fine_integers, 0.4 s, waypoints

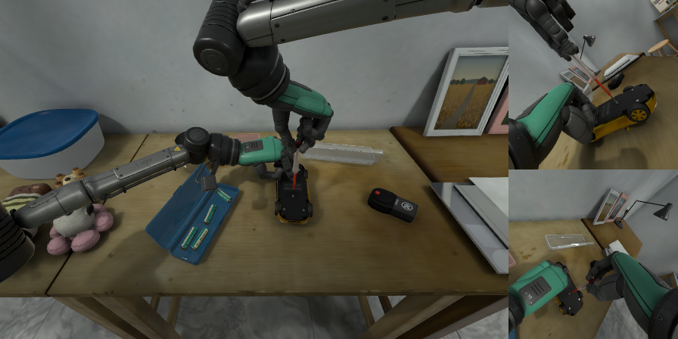R 557 -38 177, 1 -8 -100, 49 -87 7, 1, tips 15 39 124, 24 57 126, 6 54 125, -10 43 56, -22 41 51. L 607 -37 50, 11 -59 -80, -11 80 -60, 0, tips 21 -44 80, 17 -51 125, 6 -44 74, -10 -40 66, -22 -39 60. Base. Head 5 25. Camera 222 7 416, 74 7 -67, 8 -100 -2
55722,-3788,17720,29638,7806,-119,141,1514,3889,12412,2408,5684,12559,599,5376,12480,-1040,4311,5616,-2195,4135,5149,60673,-3737,5039,-2140,29134,-9596,0,2103,-4435,8025,1673,-5051,12526,583,-4356,7409,-985,-4015,6606,-2229,-3900,5959,0,0,0,807,4292

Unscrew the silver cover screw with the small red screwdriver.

55932,-3741,17538,29536,8214,-467,30,1703,4788,12118,2191,4793,12245,619,5259,12389,-1060,4335,5599,-2150,4135,5145,60730,-3741,4835,-2136,29156,-9572,0,2058,-4381,8053,1621,-5314,12530,581,-4355,7400,-981,-4003,6642,-2223,-3885,6012,2,7,-2,777,4292
